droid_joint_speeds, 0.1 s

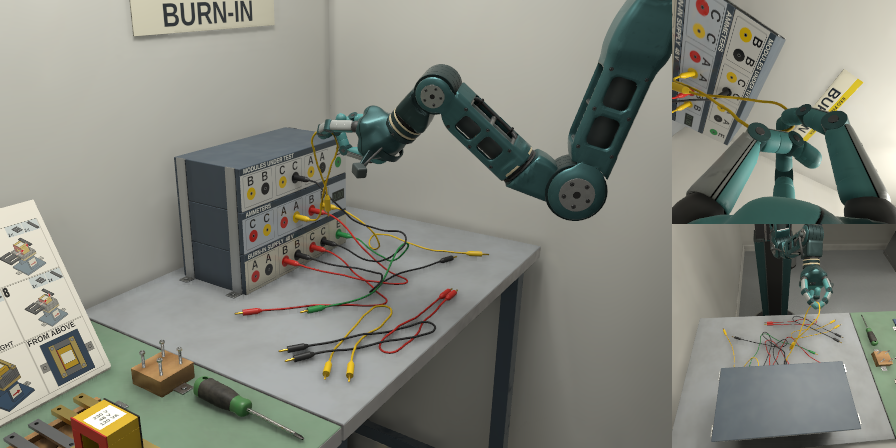R joints -23 8 124 -15 -91 17, 577 117 1185, 99 1 -13, 13 0 99, 11, tips 0 29 106, 5 3 146, -5 3 147. Torso joints 836. Base. Camera -130 1079 1441, 55 -77 -34, -82 -58 -1

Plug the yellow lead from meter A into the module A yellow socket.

[0.00, 0.00, 0.00, 0.00, 0.00, 0.00, 0.84, 0.000, 0.000, 0.000, 0.000, 0.000, 0.000, 0.000, 0.000, 0.000, 0.000, 0.000, 0.000, 0.00]
